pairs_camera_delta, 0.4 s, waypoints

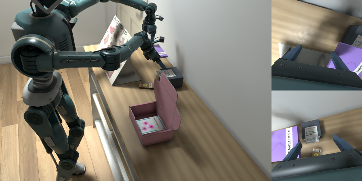R 137 -158 1500, 53 53 66, 32 60 -73, 105. L 81 -319 1707, -4 78 63, 34 60 -72, 98. Base. Camera 989, 4 -78 -62

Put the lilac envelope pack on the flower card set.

R: position x=-3 y=-41 z=-82 rotation rx=+0.8 ry=-0.3 rz=-0.2 grip=+2 | L: position x=+2 y=-35 z=-88 rotation rx=-0.5 ry=+0.8 rz=+0.5 grip=+2 | base forward=+0 left=+0 turn_left=+0.0
